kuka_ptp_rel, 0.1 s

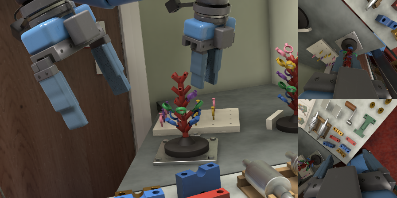R joints -2 -8 130 0 -102 31, 433 -206 212, 34 1 -94, -46 -87 -18, 94. L joints -18 38 57 -9 -108 -31, 591 85 167, -16 20 -97, -74 -68 -2, 28. Torso joints 788. Base. Camera 548 -781 350, -8 97 -24, 99 5 -11

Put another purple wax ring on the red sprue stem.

R: PTP_REL {A1 0.05, A2 0.01, A3 -0.02, A4 0.03, A5 0.01, A6 -0.03}
L: PTP_REL {A1 2.35, A2 -1.70, A3 3.10, A4 1.04, A5 1.26, A6 1.14}
